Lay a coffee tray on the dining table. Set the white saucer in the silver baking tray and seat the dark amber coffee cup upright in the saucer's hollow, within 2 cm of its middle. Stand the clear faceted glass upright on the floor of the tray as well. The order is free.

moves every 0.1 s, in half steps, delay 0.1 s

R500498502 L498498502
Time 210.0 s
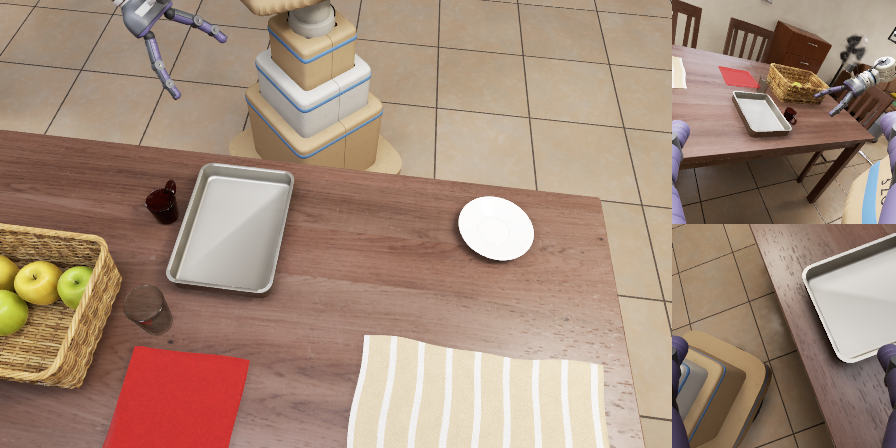C559 R437659432561576478453514413126t500426646i500574647e368596498 L558614496437512423427457554126t500575646i500426647e615637596

Rt500498499i500503499
Rt500490494i500510495
Rt500481488i500520489
Rt500478483i500524484
Rt500483486i500519486
hold
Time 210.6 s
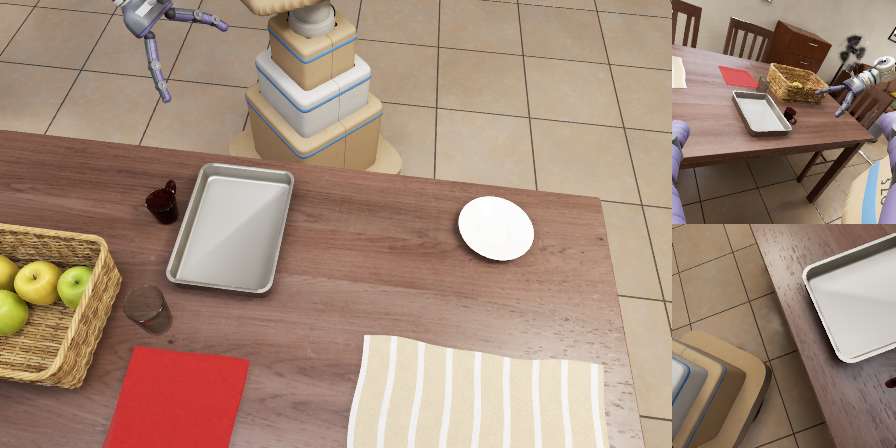C559 R437659432561576479453514413126t500407634i500592637e368596498 L558614496437512424427457554126t500575646i500426647e615637596

hold
hold
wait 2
R500498496500500498500
R505498488500502496500
R511498479502502492500
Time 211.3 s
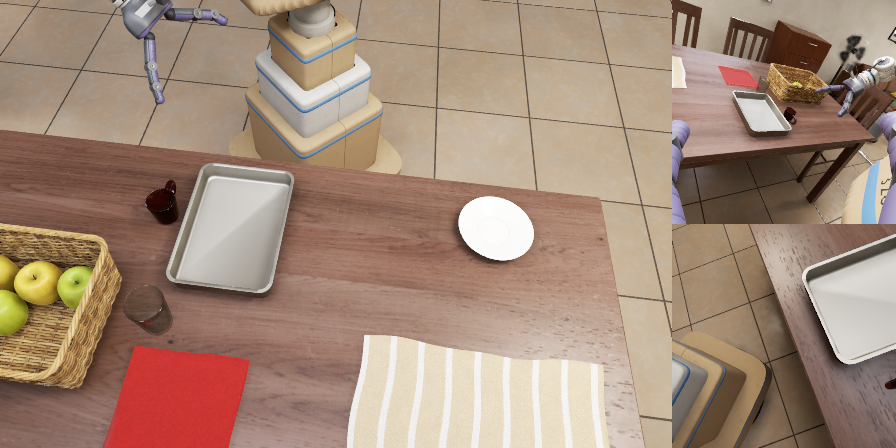C559 R437659431562576479453514413126t500398626i500601629e367596497 L558614496437512424427457554126t500575646i500426647e615637596

R514500469501504490500e488528465
R518502461501504488500e487538453
R524504455503504486500e489538445
R533506446505504484500e494538432
R541510440505506484500e500546424 L500498502
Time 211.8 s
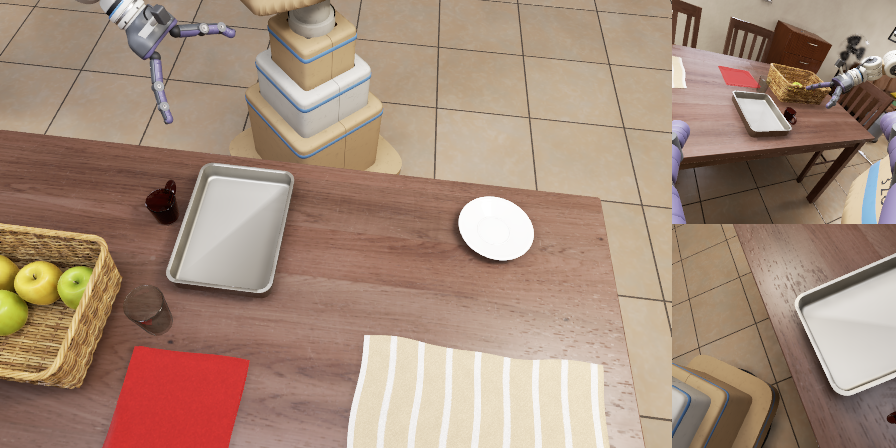C559 R443660420569569479452522415126t500398626i500601629e365603486 L558614496437512423427457553126t500575646i500426647e615637596

R549514437507506484500e504550420
R560516435507506484500e515552411
R570520434509504485500e525552404
R583524435511504487500e542550397
R595526439511504489500e554546397
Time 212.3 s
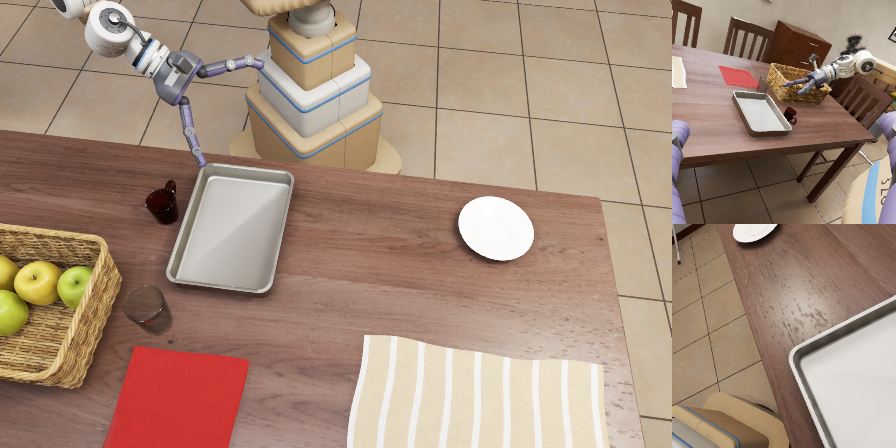C559 R459665402578560482453537420126t500398626i500601629e368617462 L558614496437512423427457553126t500575646i500426647e615637596

R607526442510504491500
R617526447508502496500
R622526459508500500500
R632524467506500504500e609518414
R633520477502500506500e616502425
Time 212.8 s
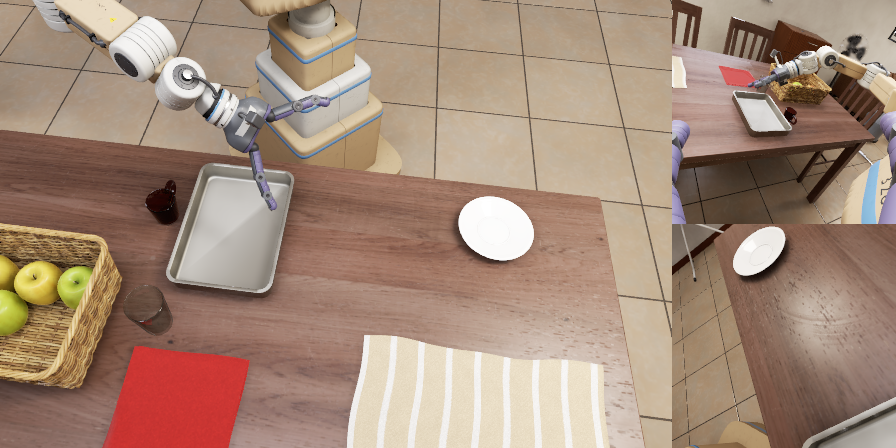C559 R491674387581558487455547424126t500398626i500601629e388627435 L558614496437512423427457553126t500575646i500426647e615637596

R637512482498500508500e627494435
R636508490495500510500e629490451
R632504499491500513500e630482467
R622498503487500513500e629476479
R614492506483502513500e626474491
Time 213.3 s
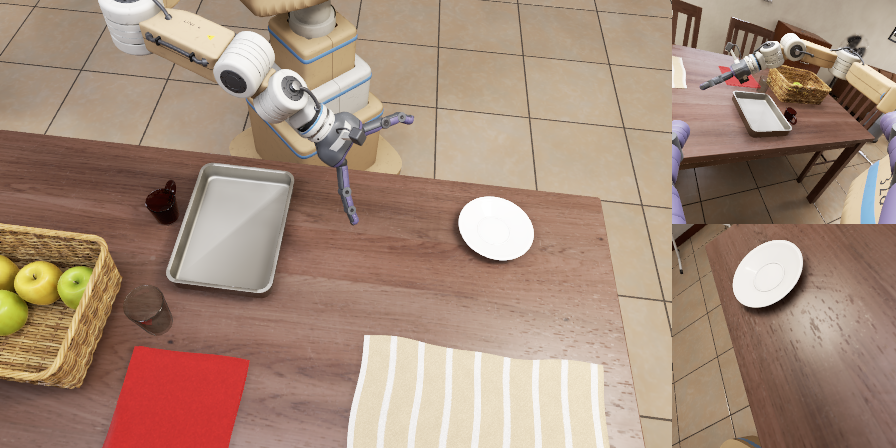C559 R527678384575565487452540422126t500398626i500601629e422625420 L558614496437512423427457553126t500575646i500426647e615637596

R607486508479502513500e620468503
R597482509477502511500e611470512
R585476509476500509500e599472520
R577470510476500507500e594470527
R565468510476502505500
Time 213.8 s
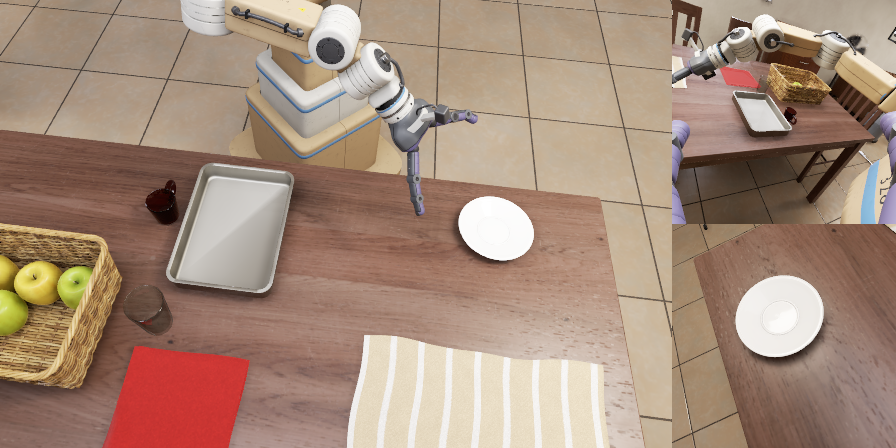C559 R554674385568569474448519416126t500398626i500601629e452617421 L558614496437512423427457553126t500575646i500426647e615636596

R555468511478502505500
R547470509482502503500
R535472508484502501500
R525476509488500501500e535488520
R516482505492500500500e527486519
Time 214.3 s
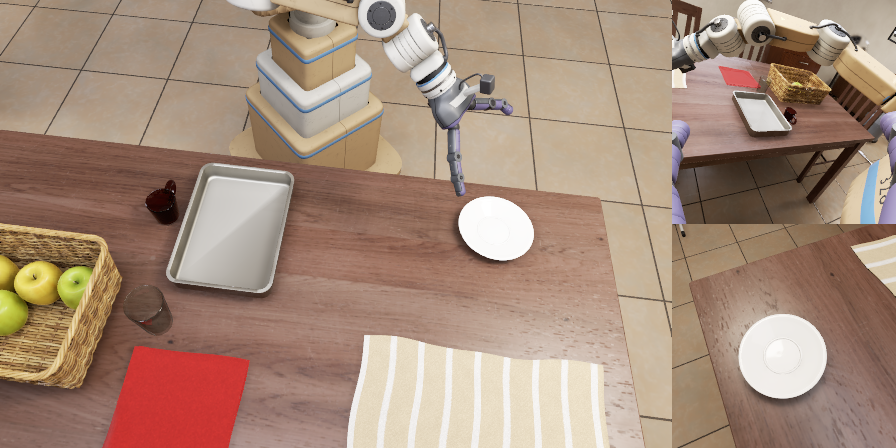C559 R568666387565565461447503415126t500398626i500601629e468612428 L558614496437512424427457554126t500575646i500426647e615636596

R506490504e517498509
R498496502498500500500e506502504
R496498500
hold
hold
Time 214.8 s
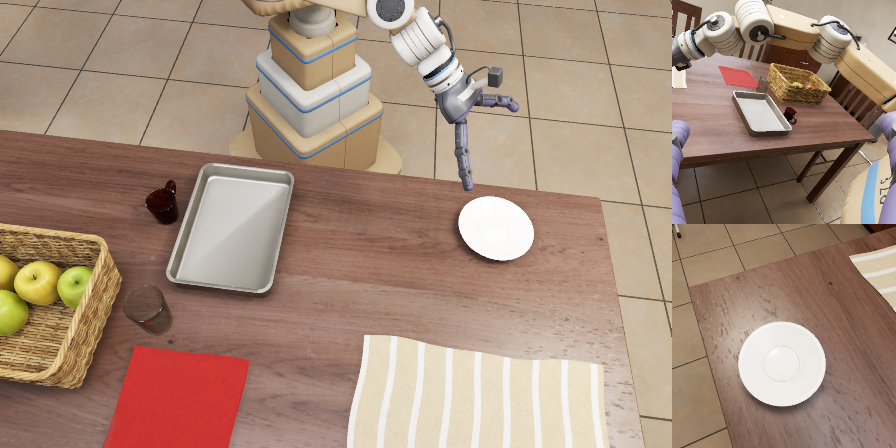C559 R570665387565565459447500415126t500398626i500601629e471609430 L558614496437512424427457554126t500575646i500426647e615636596

hold
hold
R494496502
R492494502
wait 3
R496502500 L496502500
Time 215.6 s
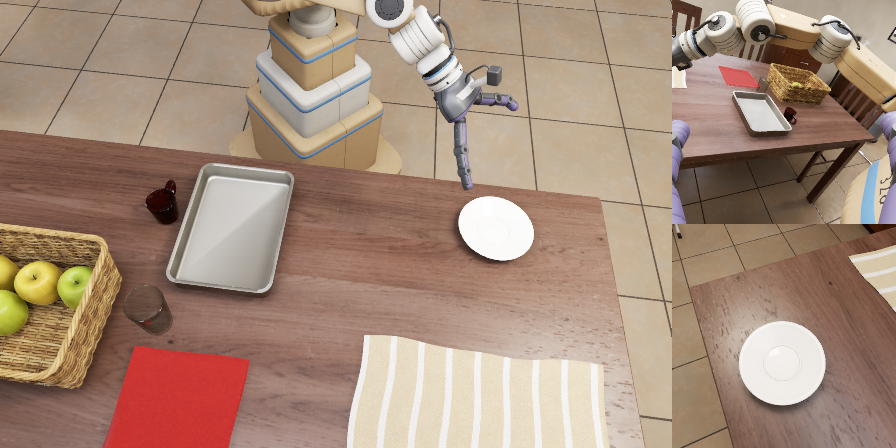C559 R569664388565565460447500415126t500398626i500601629e470609430 L558614496437512424427457554126t500575646i500426647e615636596

R496512500e504518500 L496512500e502520492
R496526500e504532500 L498524500e503538490
R498540502e504544498 L498538500e503550490
R498548500e504550496 L498546500e502552494
R496550500e504550496 L496548502e500552498
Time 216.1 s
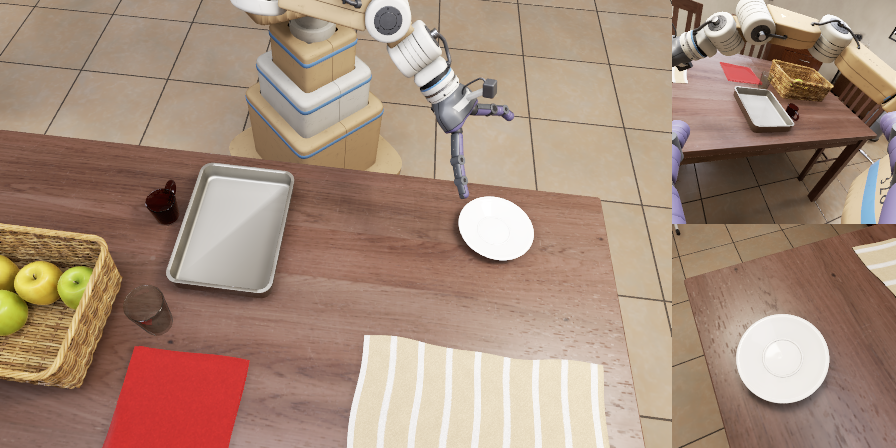C559 R569671388565565460447500415126t500398626i500601629e470615430 L559620496437512423427457553126t500575646i500426647e615643595

R496546502e504548496 L496546502e502550496
R496538502e504544496 L496540500e504548494
R496542500e504548496 L496542500e504550492
R496542500e504548496 L498542500e504550492
R498544502e504548496 L498544502e504552494
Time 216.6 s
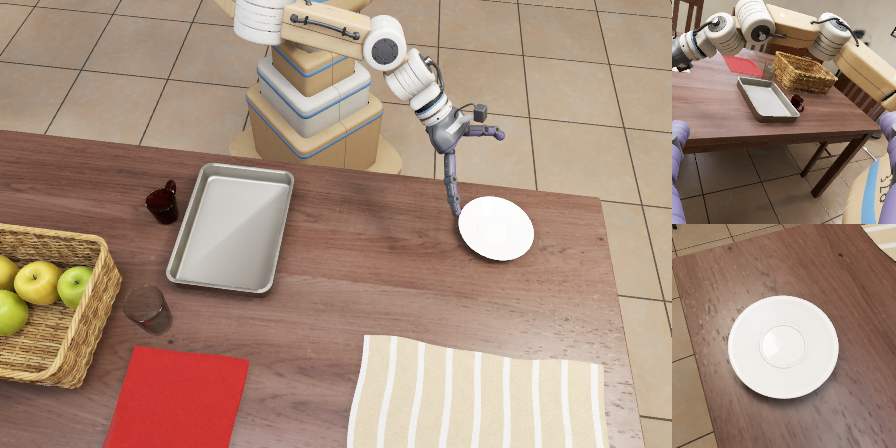C559 R569686387565565459447500415126t500398626i500601629e470627428 L558635496437512423427457554126t500575646i500426647e615656595

R498540500e504546496 L496540502e504548492
R496540500e504546494 L496540500e504548492
R496538502e504546494 L496538500e504548492
R496532502e504542496 L496534502e503544490
R496522500e502534496 L496524502e505540488
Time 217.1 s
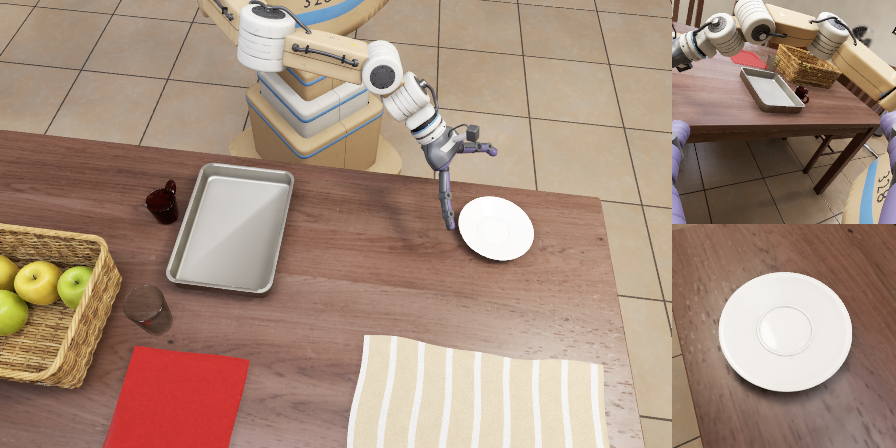C559 R569697388565565460447500415126t500398626i500601629e470639426 L558647496437512423427457553126t500575646i500426647e616670594

Re502522498 L496512502e505526488
Le504510492
hold
hold
hold
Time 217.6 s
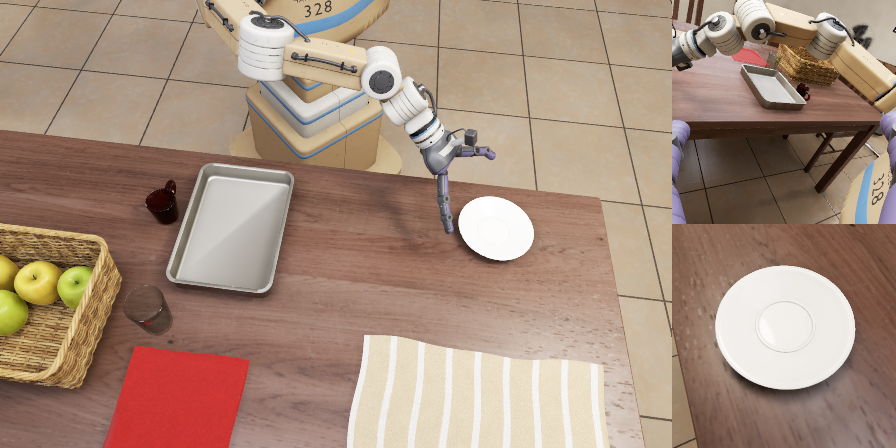C559 R569699388565564459447500415126t500398626i500601629e469644425 L558649496437512423427457554126t500575646i500426647e617675593

hold
R512514491t500511509i500494504
R527530480
R539542474t500505504i500494504
R542546470t500503502i500495502
R538544472500502498500i500495502
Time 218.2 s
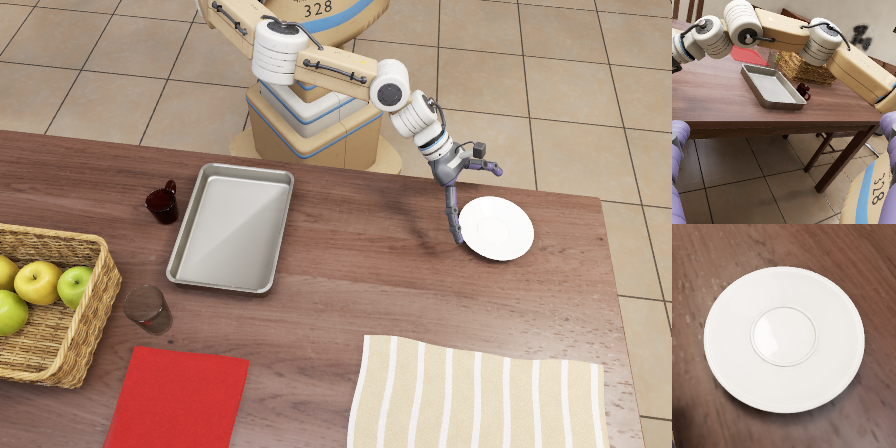C559 R575705384565565460447500415126t500408634i500596633e477649428 L558649496437512423427457553126t500575646i500426647e617675593

R531538478t500499500i500501500
R519526487t500505503i500493504
R510516495t500499500i500499501
R500508500t500505503i500491505e519522523
R494504502t500499499i500501499e502506502
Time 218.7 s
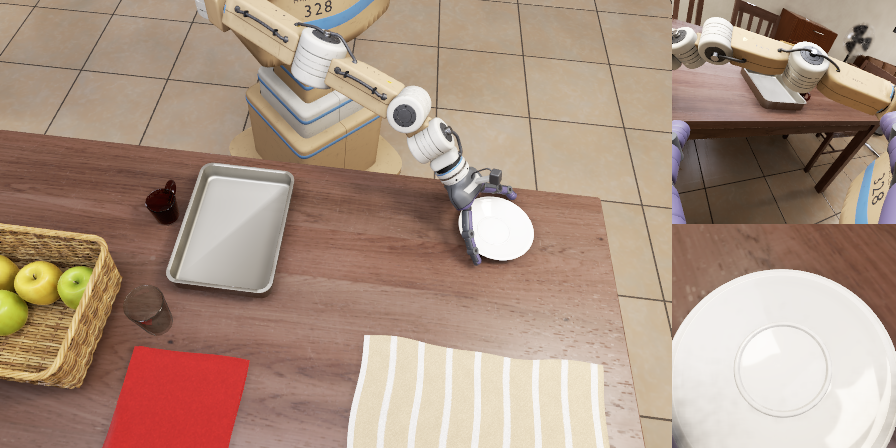C559 R583715378565565460447501415126t500410636i500590636e493662441 L558649496437512423427457554126t500575646i500426647e617675593

R492500502
Rt500498499
hold
hold
hold
Rt500506505i500496504
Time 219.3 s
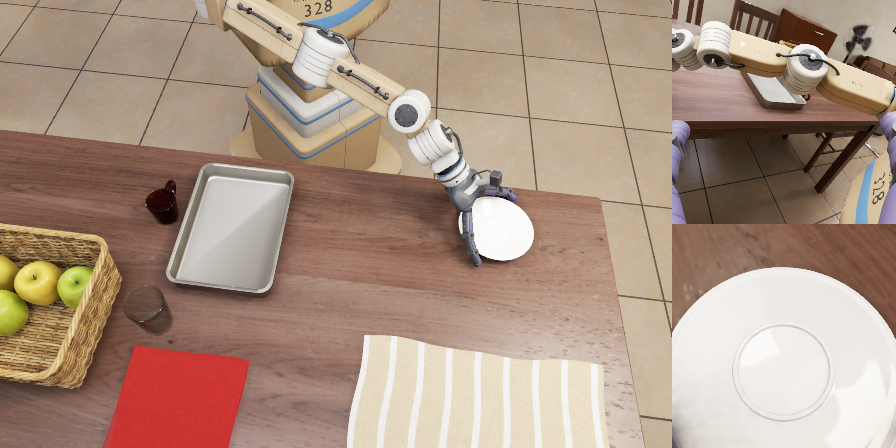C559 R583716378565564459446500416126t500409635i500590636e493662441 L558649496437512424427457554126t500575646i500426647e617675593

Rt500512508i500490507
Rt500513508i500489508
Rt500502501i500489507
Rt500501500i500495502
Rt500507503i500487505
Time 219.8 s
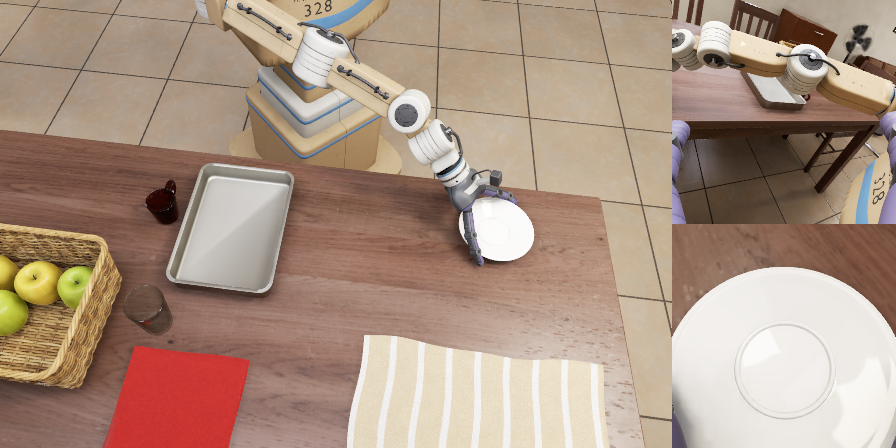C559 R583716378565564459446500416126t500417641i500584641e493662441 L558649496437512423427457554126t500575646i500426647e617675593

Rt500515506i500482506
hold
Rt500515506i500482506
Ri500482507
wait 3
R480498505500502500500
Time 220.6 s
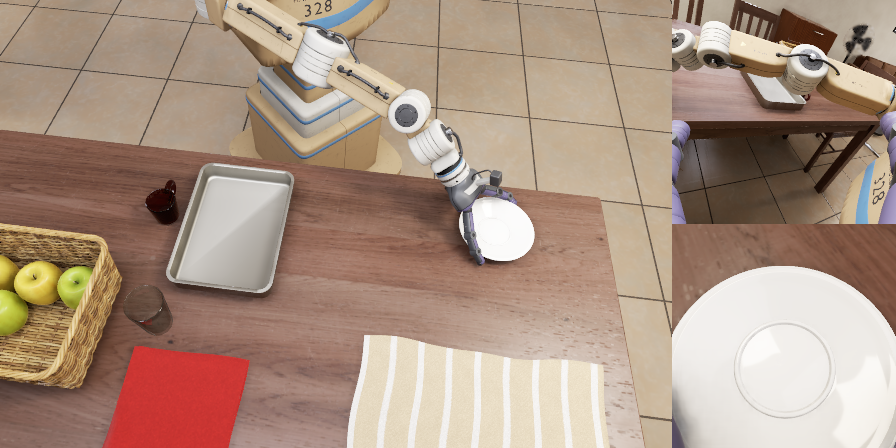C559 R583716378565564459446500416126t500419642i500582641e493662441 L558649496437512424427457554126t500575646i500426647e617675593

R466498508500504500500
R449498511500506500500
R435498514500510500500
R427498516500510500500
R423498518500510500500
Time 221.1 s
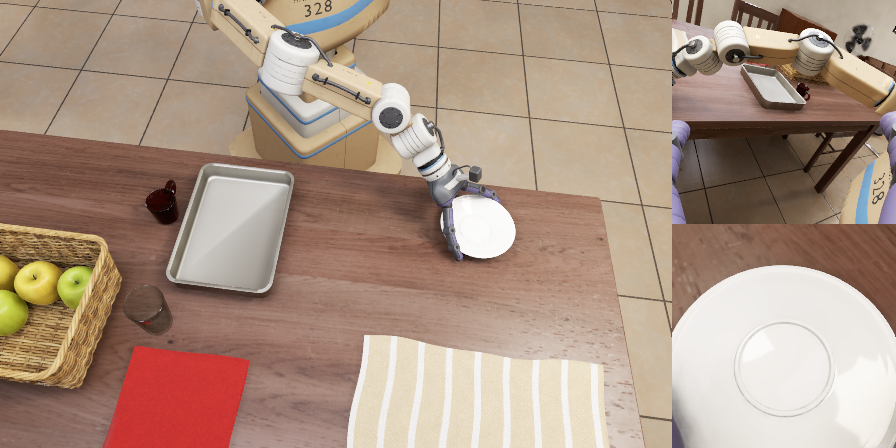C559 R574716380562564455442500419126t500420642i500582641e479655429 L558649496437512424427457554126t500575646i500426647e617675593

R429498516502510500500
R433498514502510500500
R445498513500510500500
R455498511500508500500
R468498508
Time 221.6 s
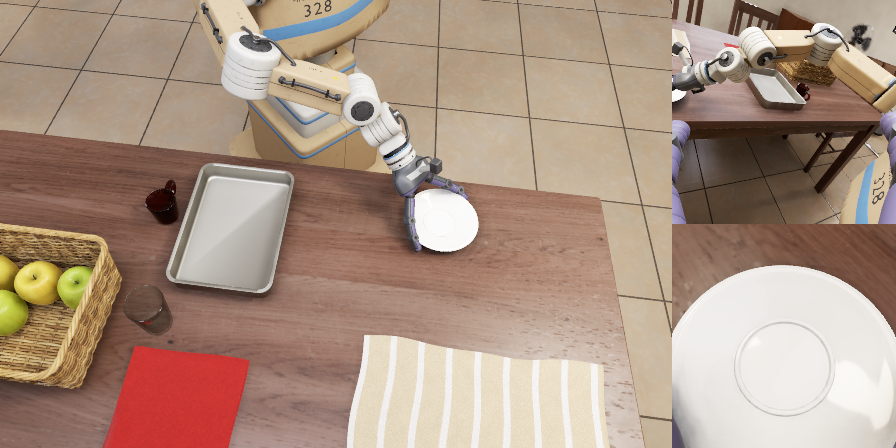C559 R555716383557564449433500425126t500420642i500582641e463650421 L558649496437512424427457554126t500575646i500426647e617675593

R478498505502502500500
R486498503
hold
hold
hold
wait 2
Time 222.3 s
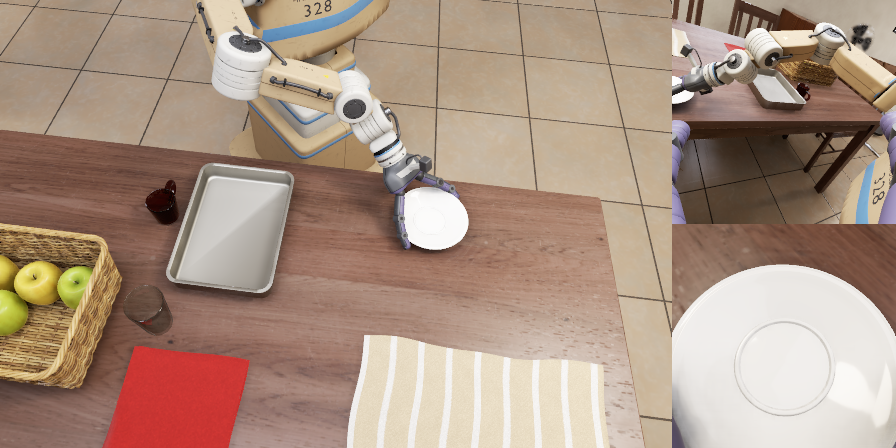C559 R551716384557564448432500426126t500420642i500582641e459649420 L558649496437512424427457554126t500575646i500426647e617675593

R500498500
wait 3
Rt500506503i500491504
Rt500501500i500500501
Rt500498499i500502499
Rt500496497i500503497
Rt500492494i500505495
Rt500491494i500507495
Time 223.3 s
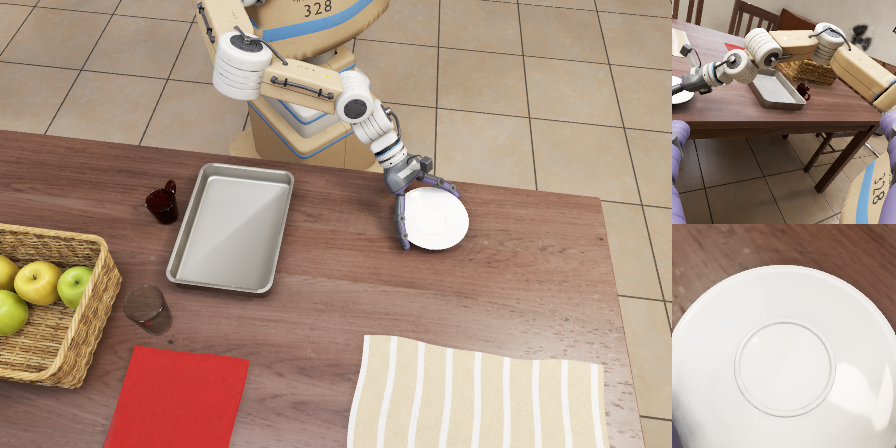C559 R551716384556564448432500426126t500418641i500585640e459649420 L558649496437512424427457554126t500575646i500426647e617675593

Rt500494497i500504498
Rt500498499
R498498500502500502500
R498496500506500508500
R498494500511500513500
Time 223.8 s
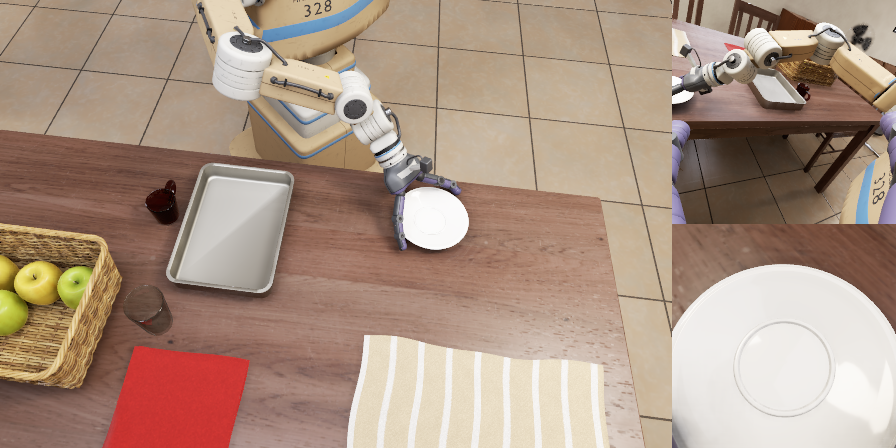C559 R551716384556565449432501426126t500409635i500591636e459649420 L558649496437512424427457554126t500575646i500426647e617675593

R498494498517502519500
R500496498521502525500
R500496498524500527500
R500494500524500527500
R498496500523500525500
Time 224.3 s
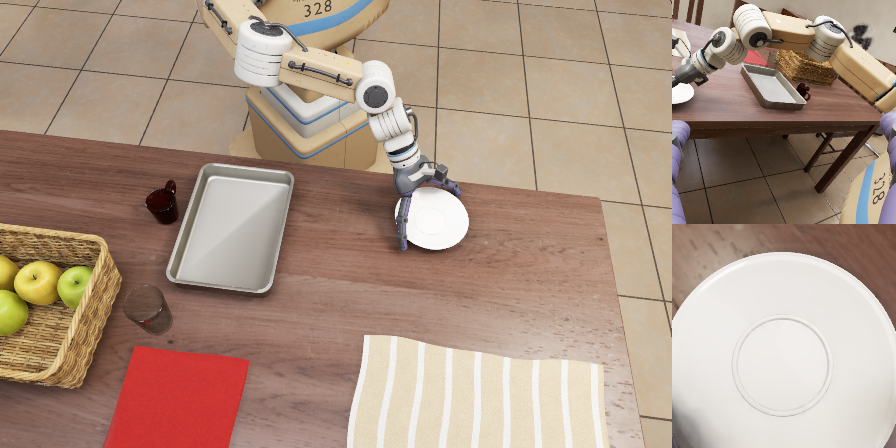C559 R551716383542582461432500427126t500409635i500591636e470645425 L558649496437512423427457554126t500575646i500426647e617675593

R496500500519502521500
R496500500515502515500
R498490502
hold
R494494500
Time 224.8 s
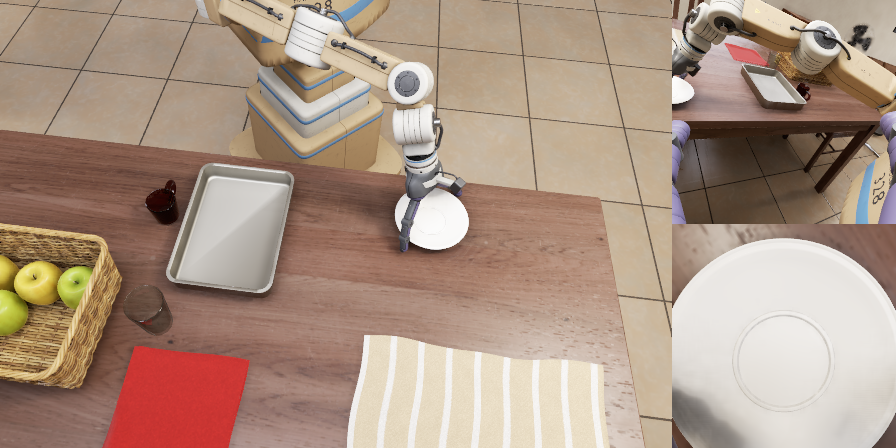C559 R551716384528593475432500427126t500409635i500591636e490649439 L559650496437512423427457554126t500575646i500426647e617675593

R494498500500500500500
hold
hold
hold
hold
R492498504t500506504i500493505
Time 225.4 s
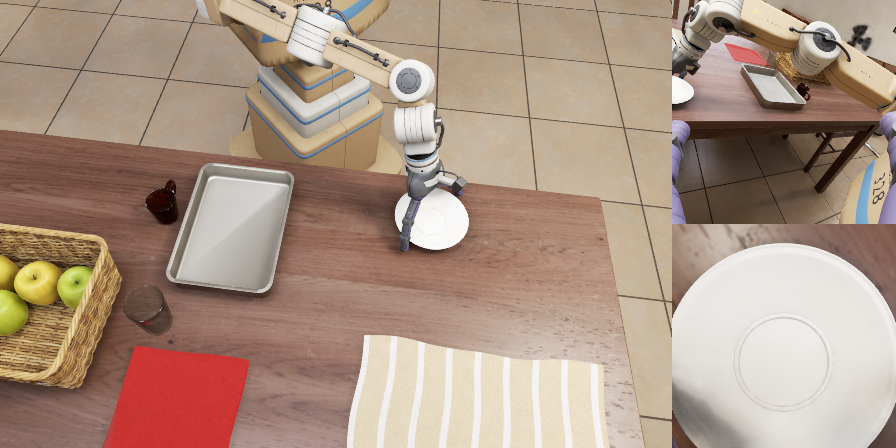C559 R551716383527593475432500427126t500409635i500591636e491650440 L558649496437512423427457554126t500575646i500426647e617675593

R490498507t500512508i500487509
Rt500511508i500487509
Rt500510506i500492504
Rt500504501i500487505
Rt500518506i500465510
